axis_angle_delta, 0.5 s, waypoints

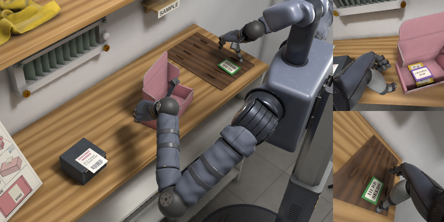R 388 -403 955, -2 -18 -98, 96 -28 3, 96, tips 15 -14 123, 21 103 125, 4 107 124, -13 108 121, -28 104 102. L 468 111 977, 2 -47 -88, -99 -12 4, 47, tips 15 -16 124, 21 -78 125, 4 -78 125, -13 -78 122, -27 -80 109. Base. Camera -165 1223 2268, 33 -63 -70, -87 -50 5

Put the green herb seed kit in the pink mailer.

right position: 0.0 -0.1 -7.5; rotation: -0.36 0.86 -0.37 2.3; thumb: 0.0 0.0 0.0; index: 0.0 0.3 -0.1; middle: 0.0 0.0 0.0; ring: 0.0 0.0 0.0; little: 0.0 0.1 0.0
left position: 0.0 0.0 0.0; gripper: 4.7; index: 0.0 0.0 0.0; middle: 0.0 0.1 0.0; ring: 0.0 0.0 0.0; little: 0.0 0.0 0.0
base: 0.0 0.0 0.0
